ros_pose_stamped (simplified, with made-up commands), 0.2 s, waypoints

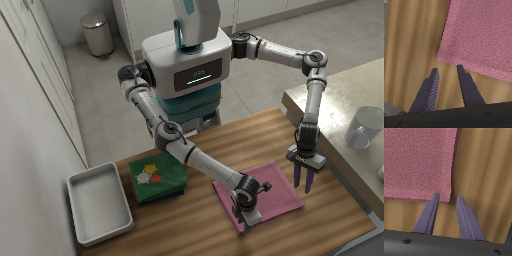R 640 -59 853, 8 3 -100, 100 -5 8, 34. L 611 220 872, 32 -5 -95, -91 -31 -29, 36. Base. Camera 951 -394 1952, -57 26 -78, 43 90 -2
right_pose: {position: {x: 0.6398, y: -0.0591, z: 0.8531}, orientation: {x: 0.722, y: 0.690, z: 0.042, w: 0.017}}
right_gripper: {position: 0.0337}
left_pose: {position: {x: 0.6112, y: 0.2201, z: 0.8717}, orientation: {x: -0.795, y: 0.584, z: -0.147, w: 0.074}}
left_gripper: {position: 0.0355}
base: {forward: 0.0000, left: 0.0000, turn_left: 0.000}

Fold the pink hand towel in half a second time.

right_pose: {position: {x: 0.6338, y: -0.0631, z: 0.8681}, orientation: {x: 0.723, y: 0.690, z: 0.042, w: 0.016}}
right_gripper: {position: 0.0367}
left_pose: {position: {x: 0.6111, y: 0.2202, z: 0.8718}, orientation: {x: -0.795, y: 0.584, z: -0.147, w: 0.074}}
base: {forward: -0.0001, left: 0.0000, turn_left: 0.000}
